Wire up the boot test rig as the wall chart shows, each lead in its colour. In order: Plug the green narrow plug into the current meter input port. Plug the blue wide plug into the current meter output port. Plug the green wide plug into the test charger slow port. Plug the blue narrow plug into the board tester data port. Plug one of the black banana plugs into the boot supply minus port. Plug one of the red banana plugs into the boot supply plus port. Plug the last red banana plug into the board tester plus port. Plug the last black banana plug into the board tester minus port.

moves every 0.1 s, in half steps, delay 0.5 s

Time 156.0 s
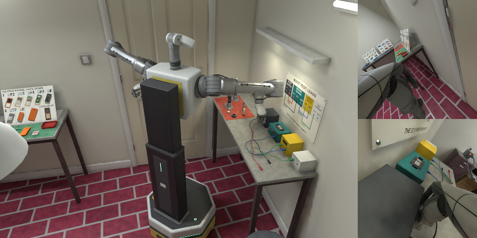C532 R639764647501599516506516401000t519545622i519564623m507549568r489546561e633669592 L405729702495600508600505501015t516471622i518427624m507453580r489457571e371627700

Rt501519490 L506498503500504500500t501497500i500503500
R502500499t501519490 L520496514500508500500t500497499i500503499
R504500500t501510496i502491496 L540494530499518498500t501491498i501508497m500500498r500500498
Rt500501500i500499500 L562494548498528497500t500499500i500502500m500500501r500500501
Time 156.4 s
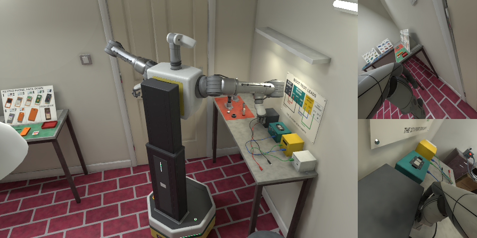C532 R638764646501599516506516401000t519545622i519564623m507549568r489546561e633669591 L405729702495600508600505501015t516471622i518427624m507453580r489457571e371627699

R501492497t500499500i500501500 L582496559498536497500t500497499i500503499m500500499r500500499
R496478493e503482498 L600500563498540497500t499503501i499498502m500500501r500500501
R483460491t500499499i500500499 L610502560498542497500i500499501
R466440489t499496500i499503500m500499502r500499502 L612506551498544497500m500500501r500500501e595508570
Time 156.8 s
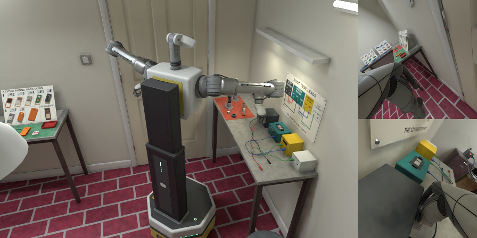C532 R638764646501599516507516401000t519545622i519564623m507549568r489546561e633669591 L408728704495600508600505497011t517469622i518429623m507453580r489457571e372627701

R447428488t498490500i499507500m500499506r500499505 L614510543499544498500
R434424489t498489501i499507501m500500506r500499506 L619510536501542497500
R428424486i500504501m500500507r500499506 L621512528501540497500
R425424478i500500501m500500506r500499505 L625512521501542497500
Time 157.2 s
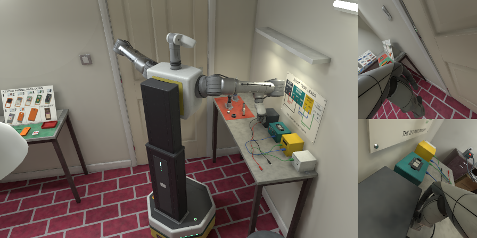C532 R638761646501599516507516401000t519544622i519565623m507549568r489546561e633668591 L426728717499600507596503471008t517467622i518431623m507453579r489457571e383629713

R433432460i500498500m500499505r500499504 L626512511499542498500
R443444436r500499503 L627510501499540498500e615512529
R458458414 L625508493502540499500
R473472400 L626508486502540499500
